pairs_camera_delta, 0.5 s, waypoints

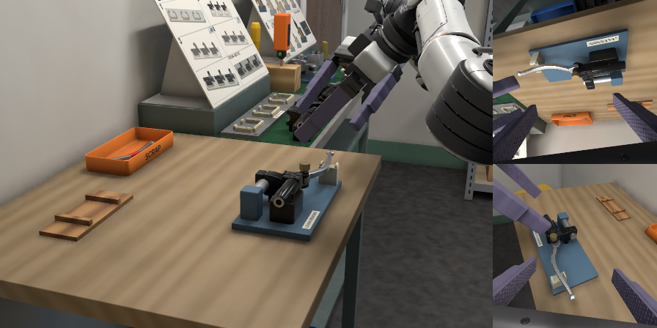R 152 -93 1162, -58 78 -22, -63 -27 73, 128. L 122 -77 1019, -53 56 64, -48 43 -77, 128. Base. Camera 455, 0 -94 -35

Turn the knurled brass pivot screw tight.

done
